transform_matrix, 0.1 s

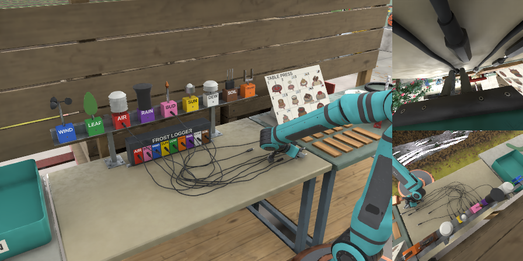R 459 -130 15, -10 -81 -57, 99 -12 0, 13. Camera -346 925 768, 76 -47 -44, -54 -84 -4
matrix: 0.069 0.993 -0.098 0.459 0.567 -0.120 -0.815 -0.130 -0.821 0.000 -0.571 0.015; gripper: 0.013

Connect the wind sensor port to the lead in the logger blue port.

matrix: 0.070 0.992 -0.102 0.459 0.567 -0.124 -0.814 -0.130 -0.821 -0.001 -0.572 0.015; gripper: 0.000
